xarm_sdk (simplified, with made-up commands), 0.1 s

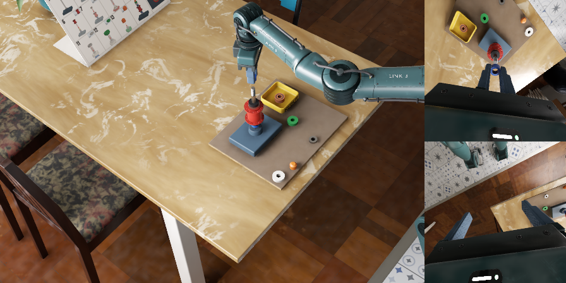R 286 40 364, 0 0 -100, 0 100 0, 110. L 568 476 271, 0 0 -100, -61 79 0, 19. Camera -449 1240 1573, 54 -32 -78, -60 -79 -9
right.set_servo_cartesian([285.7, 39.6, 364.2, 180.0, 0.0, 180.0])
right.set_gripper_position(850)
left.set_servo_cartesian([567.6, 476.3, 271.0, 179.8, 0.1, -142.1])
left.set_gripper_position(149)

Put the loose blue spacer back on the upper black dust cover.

left.set_servo_cartesian([568.4, 476.9, 263.0, 179.8, 0.1, -142.0])
left.set_gripper_position(0)
